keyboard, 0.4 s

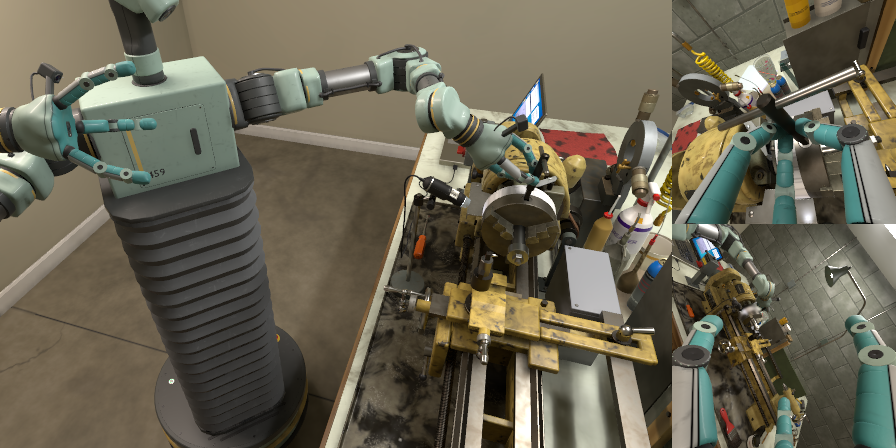R -283 298 584, 97 7 22, 23 -44 -87, 142, tips 0 -82 147, 71 41 147, -71 41 147. L 388 509 767, 83 54 -12, -10 -8 -99, 5, tips 0 22 144, 4 -2 147, -5 -1 146. Camera 930, -1 64 77, 100 1 0

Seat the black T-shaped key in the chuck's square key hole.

L> f5 z34
